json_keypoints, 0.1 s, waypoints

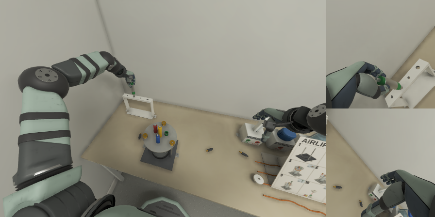R 456 -247 360, 1 0 -100, 100 0 1, 81, tips 13 -10 103, 18 89 104, 3 90 105, -11 90 102. L 659 378 284, 0 1 -100, -100 1 0, 16, tips 13 -26 104, 20 -55 105, 5 -54 105, -8 -35 48. Base. Camera 133 23 716, 65 19 -73, 28 -96 0
{"right": {"points": [454.6, -247.4, 480.2, 405.4, -247.1, 359.8, 506.0, -247.1, 360.7], "thumb": [12.5, -10.4, 103.3], "index": [17.7, 89.0, 104.3], "middle": [3.3, 89.6, 105.3], "ring": [-10.5, 89.9, 102.2]}, "left": {"points": [659.1, 376.9, 403.6, 640.8, 378.0, 283.7, 677.0, 377.6, 283.6], "thumb": [12.5, -25.6, 104.1], "index": [19.6, -54.8, 105.2], "middle": [4.8, -54.0, 104.7], "ring": [-8.2, -34.6, 47.5]}, "base": [0.0, 0.0, 0.000]}

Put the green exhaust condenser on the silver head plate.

{"right": {"points": [454.2, -247.1, 480.7, 405.1, -247.3, 360.1, 505.7, -247.6, 361.2]}, "left": {"points": [643.7, 358.3, 417.4, 632.3, 359.1, 297.5, 653.7, 358.8, 297.3], "thumb": [13.5, -37.3, 100.6], "index": [18.7, -48.3, 103.3], "middle": [4.7, -48.6, 102.6], "ring": [-8.2, -34.8, 47.1]}, "base": [0.0, 0.1, 0.000]}
